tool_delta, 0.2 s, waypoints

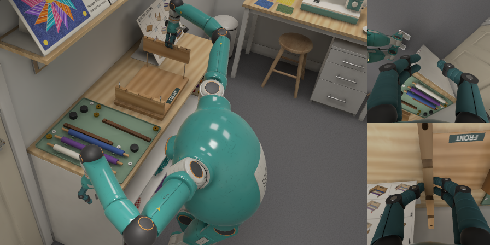R 30 1179 1792, -5 100 0, -38 -2 -93, 12, tips 0 -15 145, 12 14 146, -12 14 147. L -207 1185 798, 1 100 0, -96 1 -26, 33, tips 0 26 145, 12 -25 146, -12 -25 146. Base. Camera 1403, 6 70 71, 100 -8 0

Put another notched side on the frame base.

R500501505500500500488t500524488i500481491m500481491 L500500500500500500501t500500500i500499500m500499500 B500500500
